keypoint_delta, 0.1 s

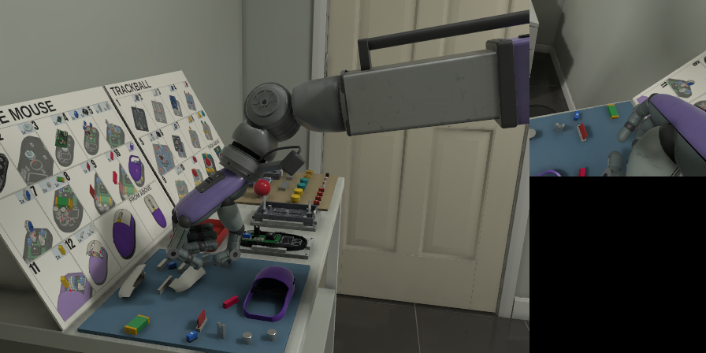R -76 309 593, 4 100 -6, -92 1 -40, 1, tips 18 33 104, 18 62 104, 6 36 87, -9 31 78, -18 33 70. Base. Camera 371, 0 29 96, 100 -1 0

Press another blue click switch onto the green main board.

R491508453492501508503500508t500500500i500500500m500500500r500500500l500500501 B500500500
